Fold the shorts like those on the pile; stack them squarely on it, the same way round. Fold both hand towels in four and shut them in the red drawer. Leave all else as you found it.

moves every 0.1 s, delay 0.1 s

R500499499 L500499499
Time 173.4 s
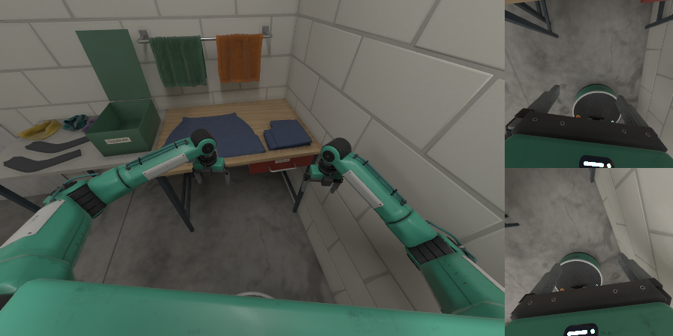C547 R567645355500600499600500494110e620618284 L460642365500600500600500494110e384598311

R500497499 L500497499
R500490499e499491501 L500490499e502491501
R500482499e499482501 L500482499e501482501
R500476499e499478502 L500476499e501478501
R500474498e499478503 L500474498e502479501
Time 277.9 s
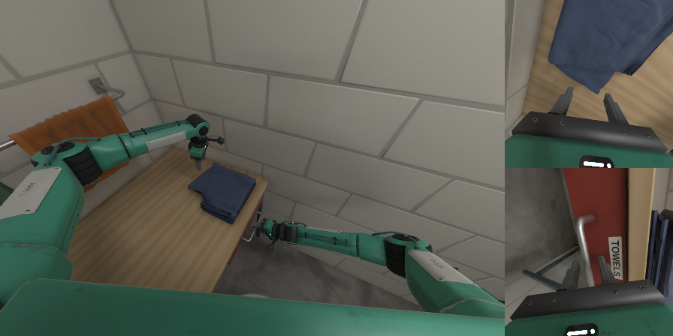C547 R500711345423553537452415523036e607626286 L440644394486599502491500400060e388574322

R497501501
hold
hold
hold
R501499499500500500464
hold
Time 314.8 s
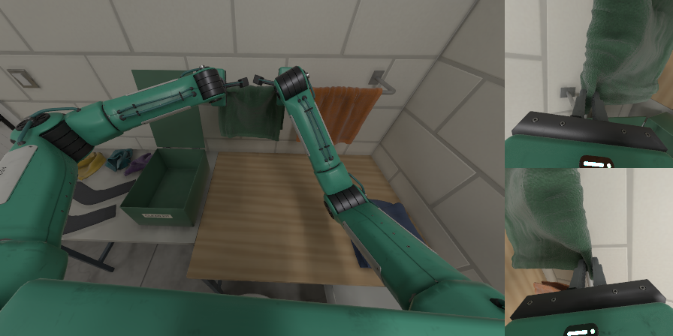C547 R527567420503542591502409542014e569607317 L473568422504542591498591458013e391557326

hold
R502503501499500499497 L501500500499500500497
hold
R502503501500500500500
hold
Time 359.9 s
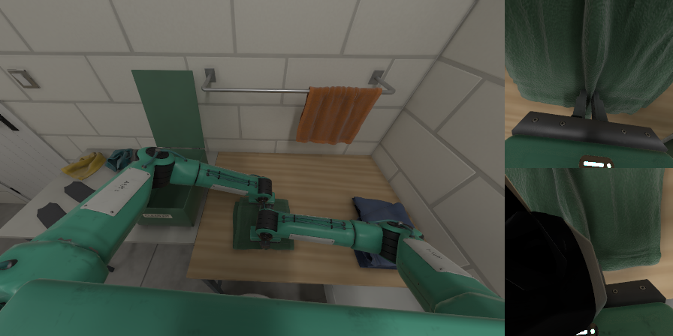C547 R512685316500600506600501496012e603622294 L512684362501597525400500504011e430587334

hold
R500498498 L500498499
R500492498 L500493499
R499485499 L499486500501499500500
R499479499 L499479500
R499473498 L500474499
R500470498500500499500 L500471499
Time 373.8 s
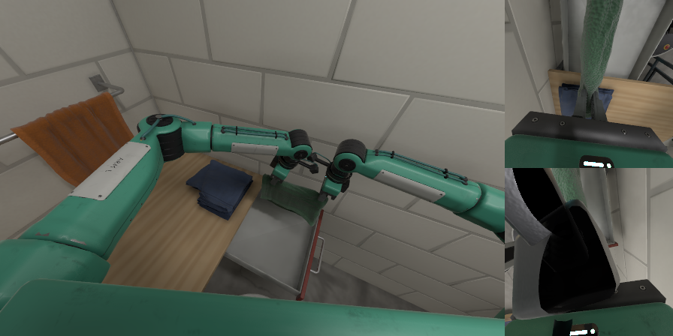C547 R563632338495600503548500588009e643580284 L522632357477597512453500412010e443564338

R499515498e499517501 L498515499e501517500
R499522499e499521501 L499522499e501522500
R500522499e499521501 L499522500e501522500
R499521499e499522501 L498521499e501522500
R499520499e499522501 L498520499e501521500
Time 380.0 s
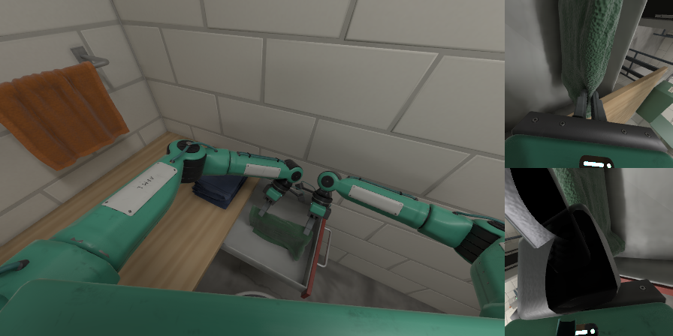C547 R551660317469579447539561569009e636599283 L510660337451577459461438432009e454581334

R508506517 L507507517
R508506517501500499500 L507507517502501500500
R508507516502500499500 L507507517503501499500
R508508516504500498500e496497507 L507508516504500498500e517501495
R508508516505500497500 L507509516505500498500
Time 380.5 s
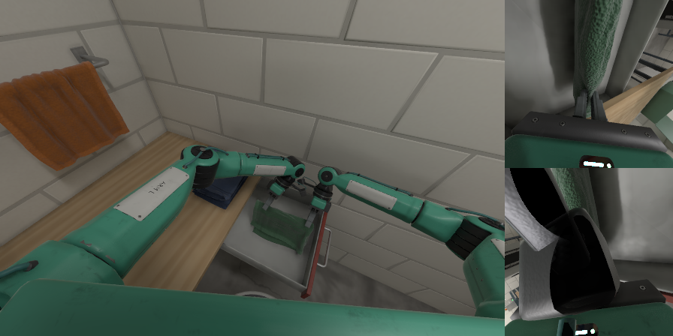C547 R555664326469581450540559570009e634600286 L515664347452579461460441430009e462584331

R508508515505500497500 L507508516505500498500
R507508513504500498500 L506508514505500498500
R506507512504500498500 L505507512505501498500
R504505509503500498500 L503505509
R503503505502500498500 L501503506502500499500
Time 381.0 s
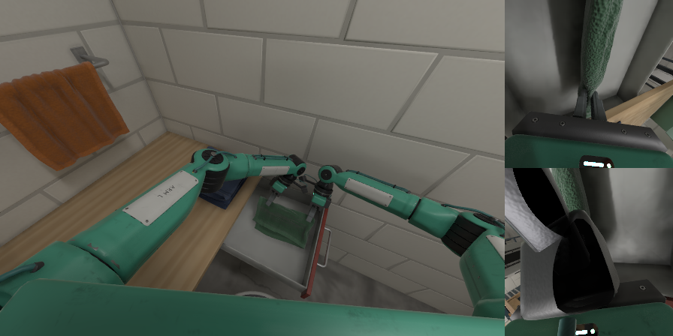C547 R559669334473586456543551574008e632599288 L519669355454583468458448426009e469585329

R501501502
R500499500
L498499500501500500500
hold
L499499499
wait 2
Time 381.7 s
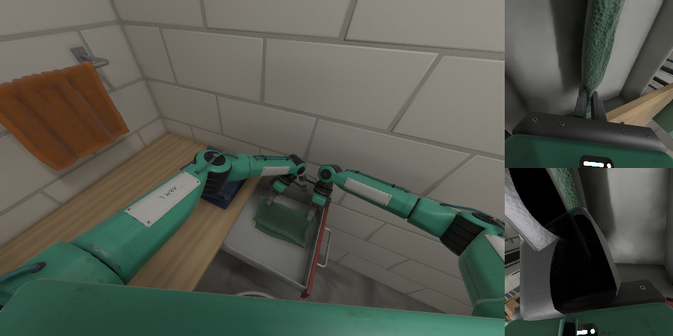C547 R560670336473586457543550575008e632599288 L519670356455584468457449425009e471586328

R500500501502500499500 L499500501502500499500
R501502504503500499500 L500502504504500498500
R503503506505500498500 L502503506505500498500
R504505508506499497500 L503505508506500497500
R505506510507499496500 L504507509508500496500
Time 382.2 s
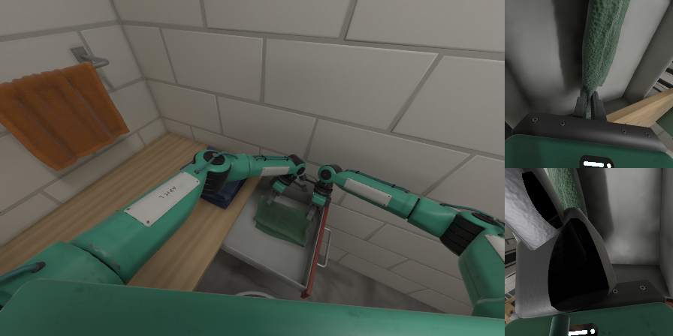C547 R561671337475589461544546577008e632599288 L520671358457586472457453423009e471586328

R505507511509500495500 L504507511509500496500
R505507511509500495500 L505507512509500496500
R505507511509500496500 L505508511509500495500
R505508512509500496500 L505509511510501495500
R505508511509500495500 L504508511510501495500
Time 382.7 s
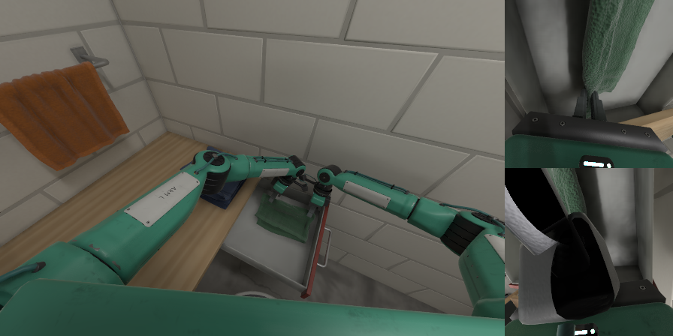C547 R564676344482595474546531583008e632599288 L523676364464592485454468417009e470586328

R505507510509500495500 L504508510509500495500e500499501
R505508510510500495500 L505508510509500495500
R505508510510500496500 L505507511509500496500
R505507510509500496500 L504508510509500496500
R505507509508500496500 L503507508508500496500
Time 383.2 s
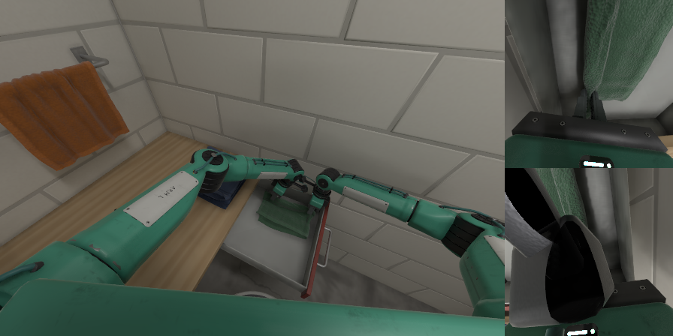C547 R567681350489599491548513587008e632599288 L527680370472596502451487414009e469586329

R503506507507500496500e498499503 L502506507507500496500
R502504505505500497500 L502504505506500497500
R502502503504500498500 L501503503504500498500
R501501501
L499499500501500500500
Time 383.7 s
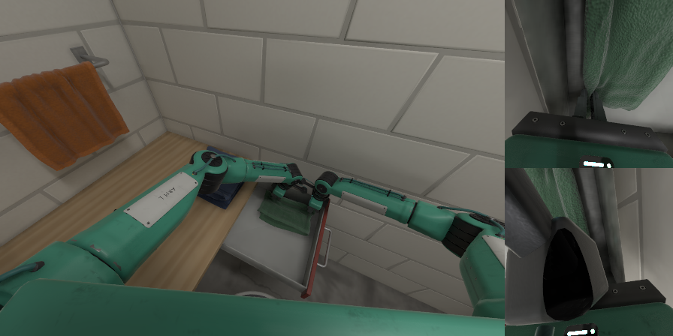C547 R569684354495600502548501588008e632599288 L529684374477597513451500413008e468587329

hold
hold
R500499500500501499522 L499500499500500500522
hold
hold
hold
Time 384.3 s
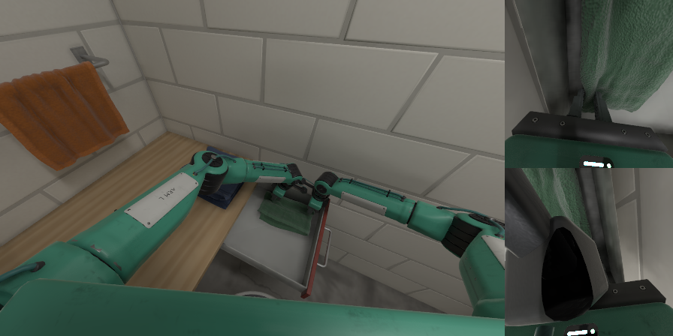C547 R569684354496600503549500587030e632600288 L529684374477596513451500413030e468587329

hold
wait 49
R499494499 L499494499
R499489499 L499489499
R499484499 L499484499
R499480499 L500480499
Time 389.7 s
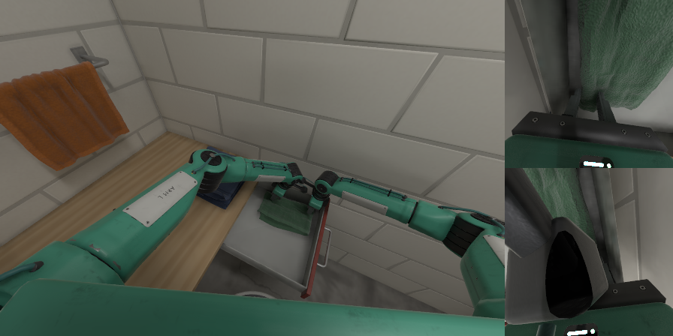C547 R569681354496600503549500587030e633598288 L529682374477596513451500413030e466585330

R500476499 L500476499
R499474498 L500473498e497482506
R498473497 L500473496
R498472495 L499472495
R497473492 L497473492
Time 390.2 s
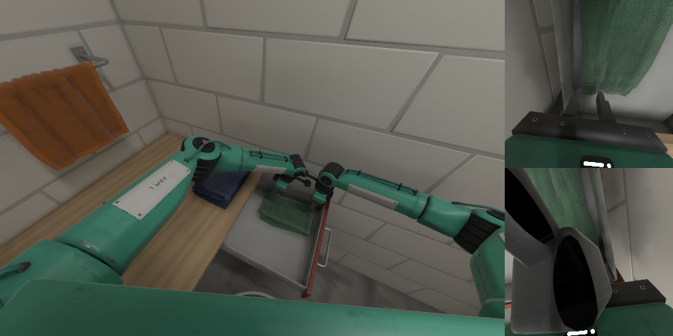C547 R569668354496600503549500587030e636593287 L529668373477596513451500413030e462574334

R495474490 L497474489
R495475488 L497474487
R495476487 L496475486
R494477487e504491499 L496477486e493484504
R494481487e504490500 L496481487
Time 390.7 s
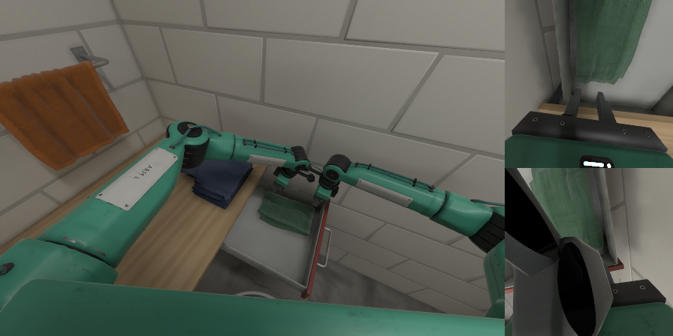C547 R567654348496600503549499587030e640588286 L528654367477596513451501413030e456565337

R496487489e503494499 L497486489
R497491493 L498490492
R497495496 L498494496
hold
hold
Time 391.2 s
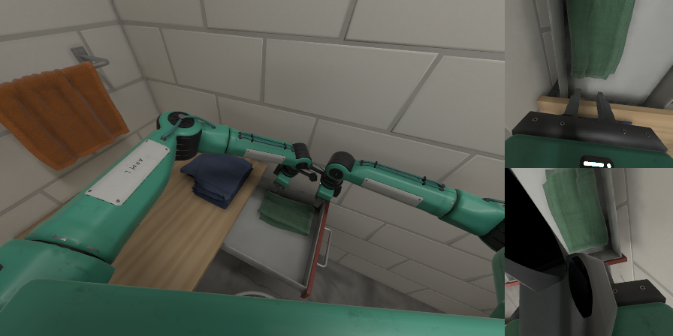C547 R565649344496600503549500587030e641586285 L527649363477596513451500413030e454562337

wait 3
R499498499
hold
hold
R499499499
hold
hold
R499495499e499497501 L499495499e502497500
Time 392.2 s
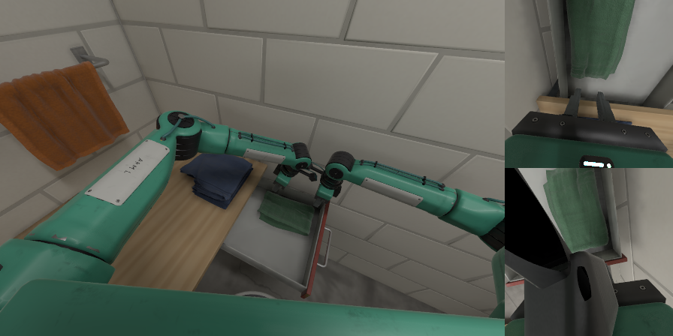C547 R565649344496600503549500587030e641586285 L527649363477596513451500413030e454562337

R499487499e499489501 L499488499e502490500
R499480499e499482501 L499480499e501483500
R499475499e499479501 L499475498e501479500
R499473499e500477501 L499472499e500478500
R499475499e499478501 L499475499e501480500
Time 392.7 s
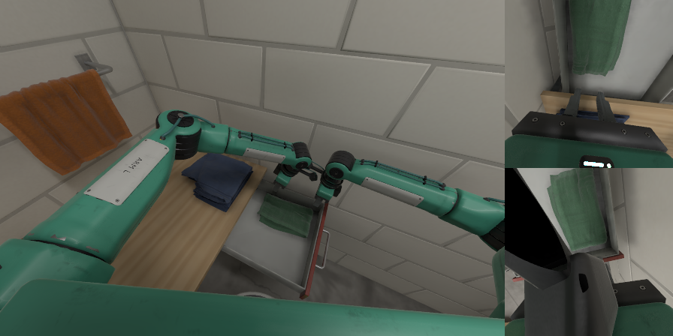C547 R565648344496600503549500587030e641584285 L527647363477596513451500413030e454560337

R499477499e499479501 L499478499e501480500
R499478499e499480501 L499478499e502480500
R499480499e499481501 L499479499e502481500
R499480499e499481501 L499481499e501483500
R499483499e499482501 L499483499e502485499
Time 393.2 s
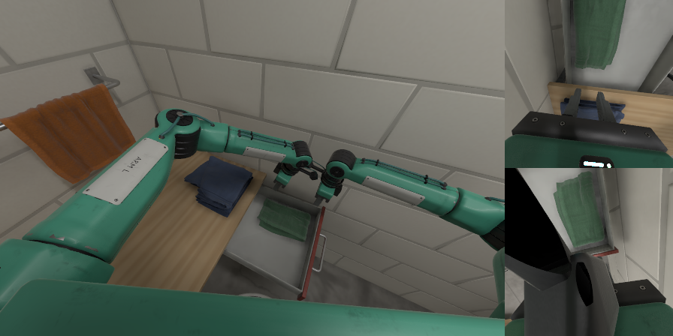C547 R565647344496600503549500587030e641584285 L527647363477596513451500413030e454560337

R499489499e498487501 L499489499e502489499
hold
hold
hold
hold
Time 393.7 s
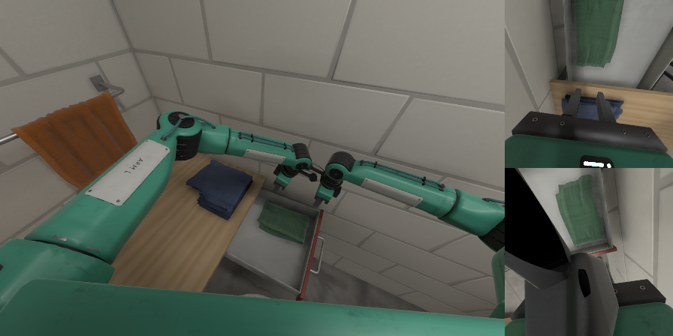C547 R565649344496600503549500587030e641586285 L527649363477596513451500413030e454562337

hold
R499495500502498500525 L497495497502499499524
R499490502504496499500 L496490496504497498500
R499484503506495499500 L495484494506495497500
R498479504508493498500 L494480492508494497500
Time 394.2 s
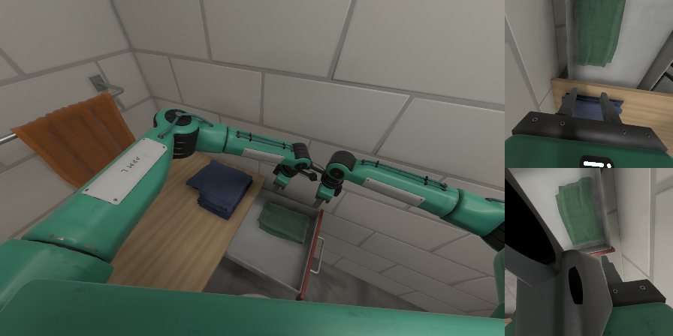C547 R565646345496600507545496589055e642585284 L526646362479596516454505411055e451559337

R499476505510491498500 L493476492510493496500
R499473507511490498500 L492473491510491495500
R498472507512490498500 L491472490510491495500e488477500
R498471507512490498500 L491472490511491495500e492477499
R499471507511490498500 L492472490511491496500e491482499
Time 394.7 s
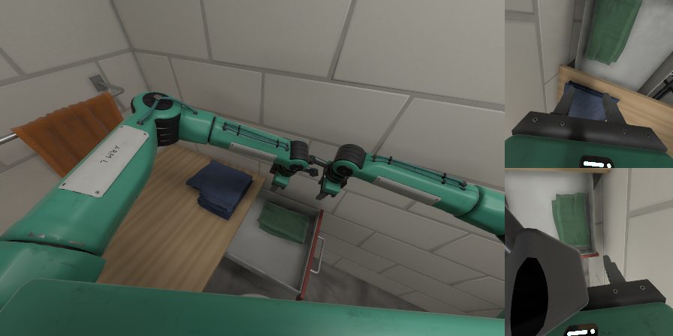C547 R565634348497597524530478593055e644580283 L523634358483594530467523408054e445549338

R499472507511490498500 L492472490511491496500e491485499
R498471507512490498500 L491472491511491495500e492482498
R498472506512491498500 L490472490511492495500
R498471506512490498500 L490471490511492496500
R497470507512490497500 L491471490511491495500
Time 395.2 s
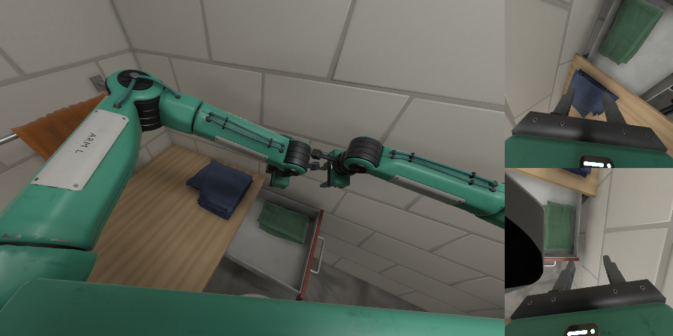C547 R565619353494590544512457589055e648575280 L519619353485587547486546412054e440539337

R497471507511490497500 L492471490511491495500
R498471506511490498500 L491471490510491496500
R498471506512490498500 L490472490511491496500
R497471506512490498500 L491472490511491495500e500482495
R497473505510491498500 L491474491510492495500
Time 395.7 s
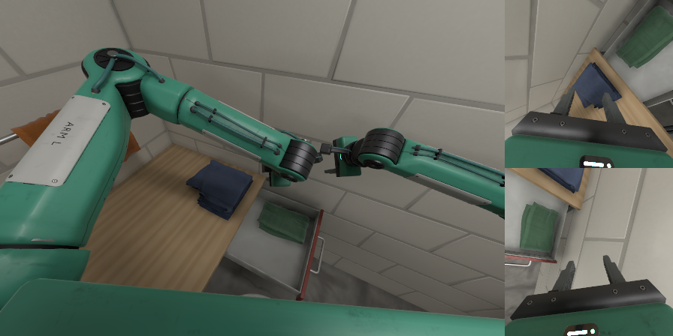C547 R564603357487578561492438578055e651570276 L514603348483576562506564423054e438530335

R498477504509493499500 L492478492508493496500
R498483503507494499500 L494483494506495498500
R498488502505496499500 L495488496505497499500
R498493501e501495500 L497494497502498499500
hold
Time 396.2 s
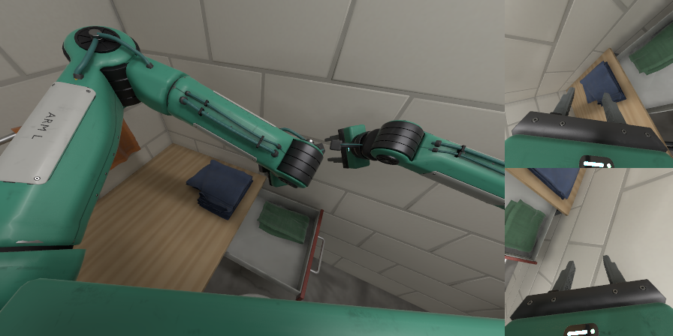C547 R564592360480568570481427566055e653568273 L511592345480568571518573434054e439523333

hold
hold
R499499498
hold
hold
R499499498 L498499498
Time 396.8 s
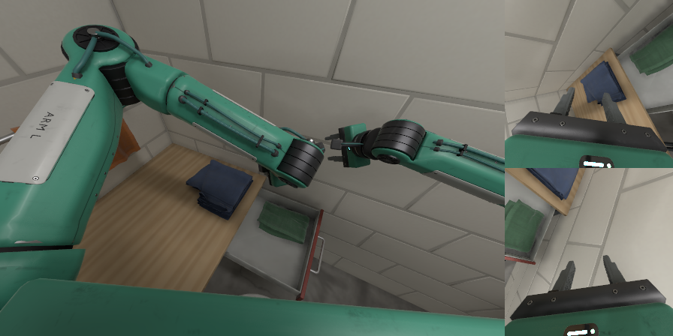C547 R564591360480568570481427565055e653566273 L511591345479568570519573435054e439523333

hold
hold
hold
Re499506501
Re496519502
R498499499500499500500e495527502
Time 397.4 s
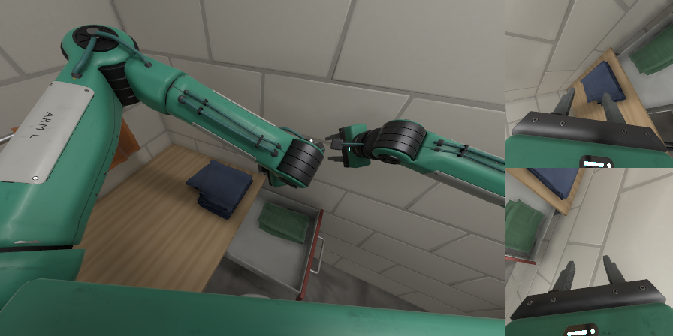C547 R564591360480568570481427565055e653567272 L510591344480568570519573434054e438522333

Re492530503
Re490531504
Re489531504
Re487532504
Re485533504
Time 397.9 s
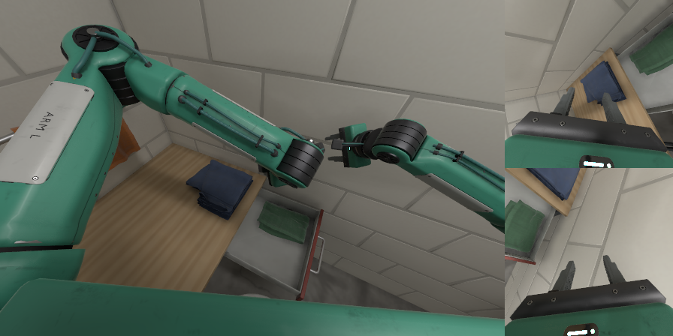C547 R563591360479568570481427565055e648587274 L510591344480568570519573434054e438522333

Re482535505
Re479537505
Re476537506
Re473537506
Re470537506
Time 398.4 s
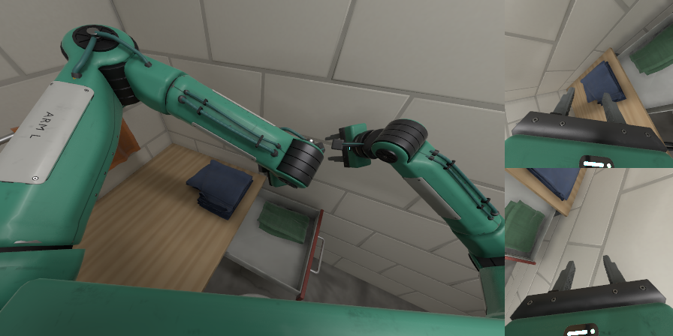C547 R564591360479568570481427565055e639603275 L511591344480568570519573434054e438522333

Re466536507
Re464534507
R499499499500501499500e473523505
Re487509503
hold
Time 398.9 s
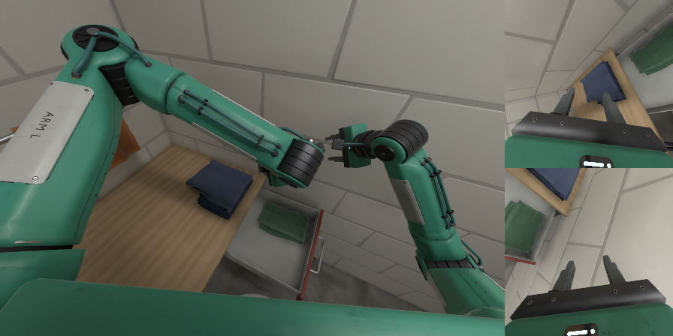C547 R564592360479568570481427566055e622621278 L511592344480568570519573434054e439523333

hold
hold
hold
B500500504
B500500513
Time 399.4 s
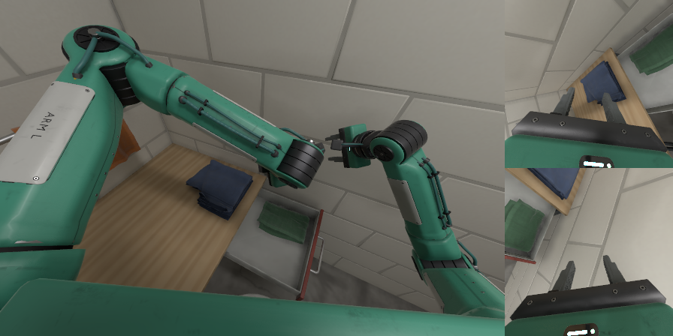C547 R564592360480568570481427566055e622621278 L511592344479568570519573434054e439523333

B499501524
B499502535
B499502545
B499502553
B499502560
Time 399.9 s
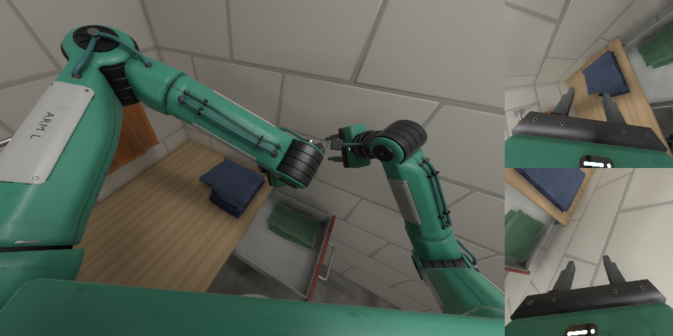C547 R563591360480568570481427566055e621621279 L510592344479568570519573435054e438523333

B498502567
B498502571
B498503575
B498503577
B498503576
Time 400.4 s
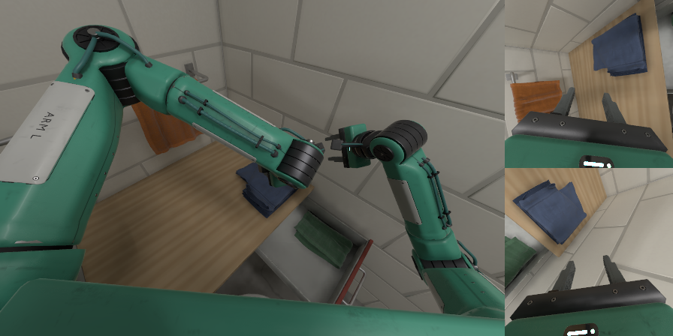C547 R564592360480568570481427566055e620621282 L510592344479568570519573434054e435523331

B499503575
B499503573
R499499499 B498502567
B498502560
B499502553
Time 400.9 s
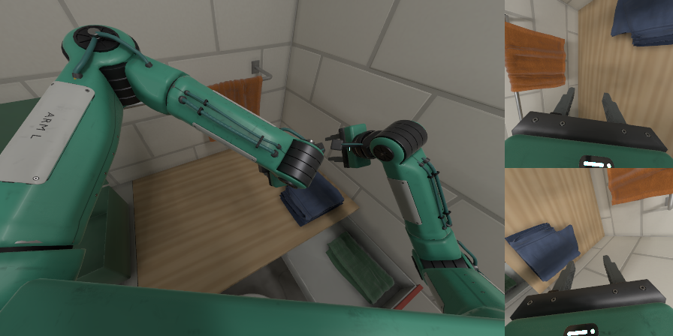C547 R564592360480568570481427566055e622621278 L511592344480568570519573434054e439523332

B499502544
B499501535
B499501525
B500500513
hold
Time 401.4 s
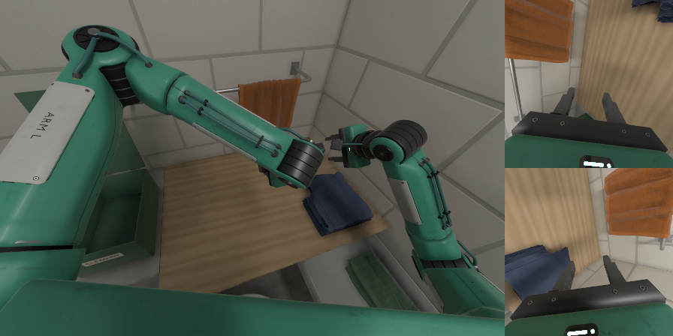C547 R564592360480568570481427566055e622621278 L511592344480568570519573434054e439523333

hold
hold
hold
hold
R498494504 L497495504
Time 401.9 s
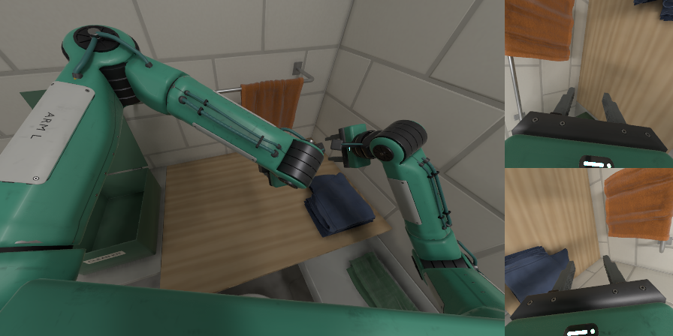C547 R564592360480568570481427566055e622621278 L511592344479568570519573434054e439523333

R497489510 L497490510
R496484516 L496484516
R495480523 L494479522
R495476528 L493476527
R494474531 L493475531
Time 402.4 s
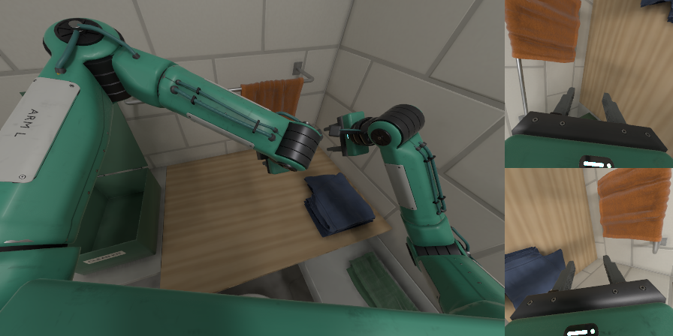C547 R562584369480568570481427566055e618614290 L509584353479568570519573434054e432519331

R494474533e483481531 L493475533
R494475534 L493476534
R493478534 L493479534e490494496
R493480535 L493481534
R494482535 L493482534
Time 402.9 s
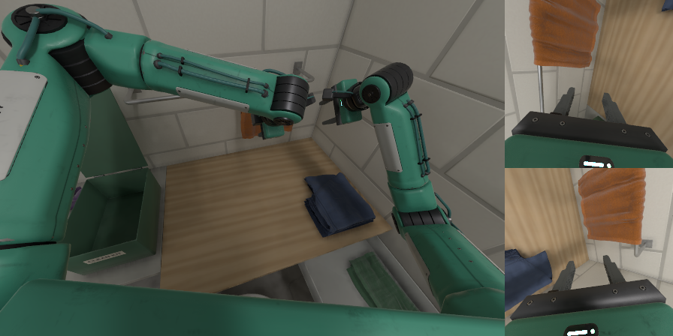C547 R560572386480569570481427566055e611605303 L506572371479568570519573434054e426516329

R494484535 L493484535
R493487536 L493487536
R493489537 L492488536e499502501
R494491537 L493490536e503503502
R493491537 L493490536e505507504
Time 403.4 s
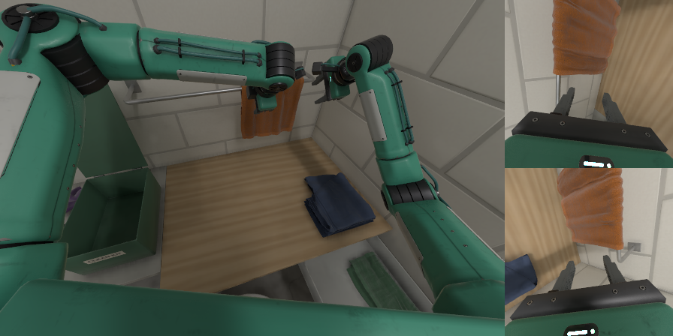C547 R556564409480569570481427566055e601591316 L502564393479568570519573434054e424516329

R493493538 L493492537e507507504
R493494537 L493494537
R493495534501500500500 L494495534
R494496530 L495496530501499500500
R496498523 L496497522
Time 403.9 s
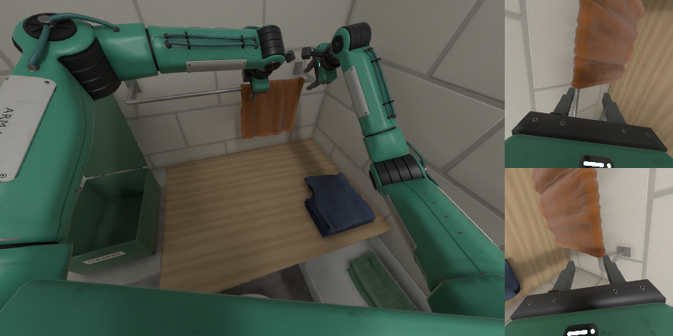C547 R552561429480569570480427566055e592581322 L499561412479569570519573434054e427519330

R497498515 L497498515
R498499506 L498498506
L499498500
hold
R501499498500499500500
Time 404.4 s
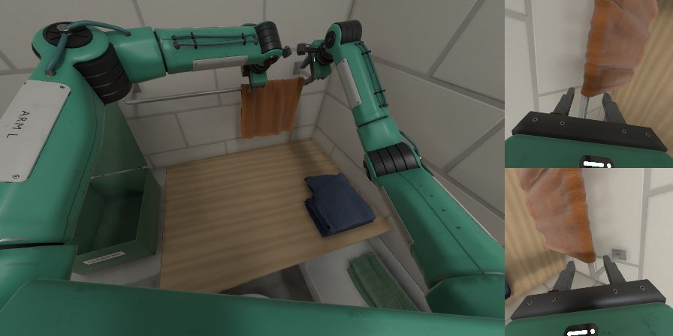C547 R551561436480568570480427565055e588576324 L498561420479568570519573435054e430521331

hold
R500499499
R499499499
R498500500 L499500500
R498502501 L499502501
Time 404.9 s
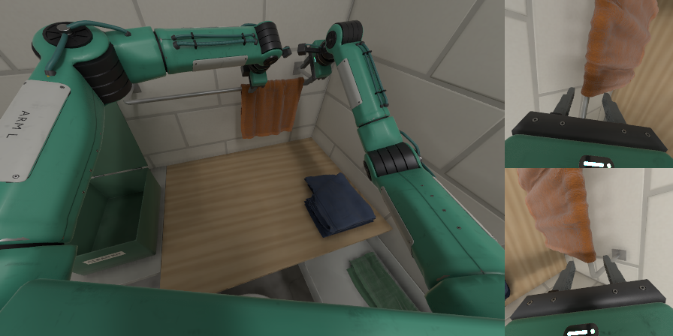C547 R551561437479568570480427565055e588575325 L498561420479568570519573435054e430522331

R498504503 L499504503
R498505505 L498505505500500499500
R497507507 L497507506
R496508508 L497508507
R496508507 L497508508e507506503
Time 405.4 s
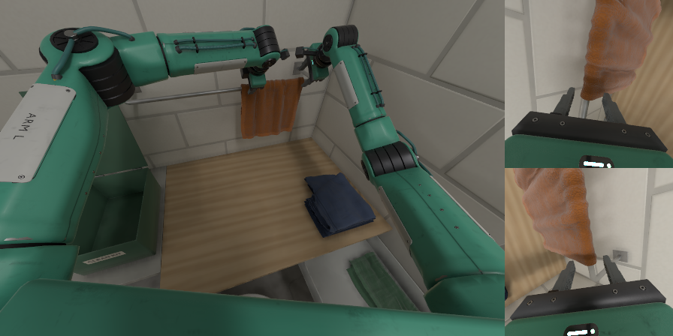C547 R550565440479568570480427565055e585575325 L497564424479568570520573435054e430524333

R496508507 L498508508
R497508507 L498507507
R497508508501501501500 L497507507
R497507507 L497507506
R497506505500500500500 L498506505
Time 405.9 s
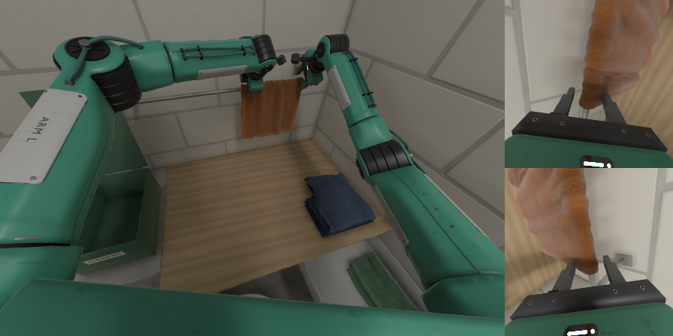C547 R548570445479568570481427565055e582575326 L496569429479568570520573435054e432527334

R497503503 L498504504500500500500
R498502502 L499502502
hold
hold
R500499498 L499499498
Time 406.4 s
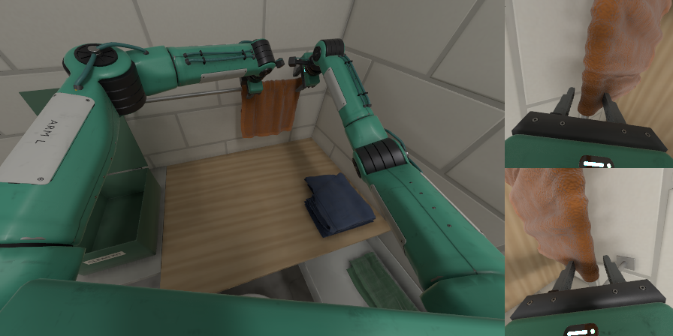C547 R548572447479568570481427565055e580574326 L495571431479568570520573435054e433529334

hold
hold
R500499498500500500495 L500499499500500500495
hold
R500499498500500500495 L500499498500500500495
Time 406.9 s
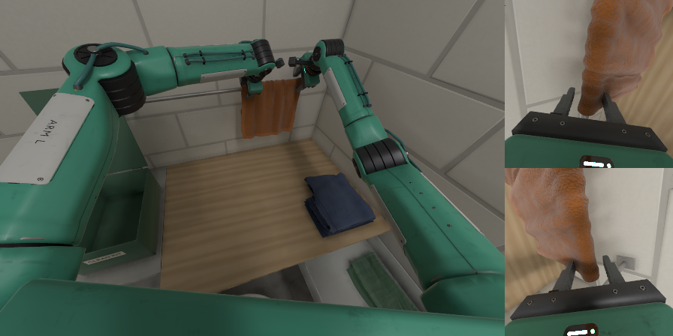C547 R548572447479568570481427565050e581574326 L495571431479568570520573435049e433529334

L499499498
R499499498500500500495 L499499498500500500495
hold
R499498498500500500495 L500499499500500500495
hold
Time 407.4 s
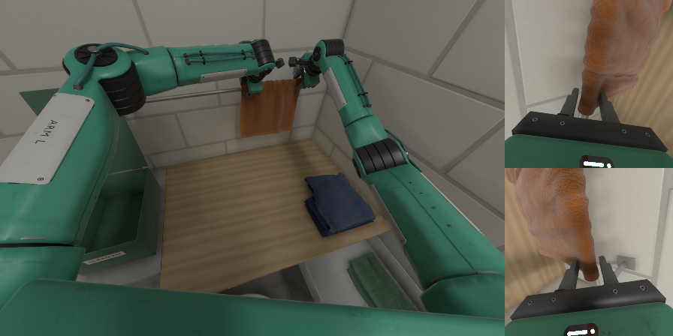C547 R548572447479568570481427565040e581574326 L495571431479568570520573435040e433529334

R500499499500500500495 L499499498500500500495
hold
R499498498501500500495 L499498498500500500495
hold
R500499498500500500495 L500499498500500500495
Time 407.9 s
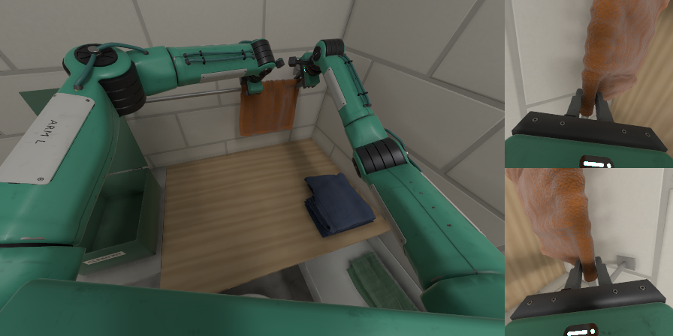C547 R548572447479568570481427565026e580574326 L495571431479569570520573434025e433529334

hold
R500499498500500500495 L500500498500500500495
hold
R500499498500500500495 L500500498500500500495
hold
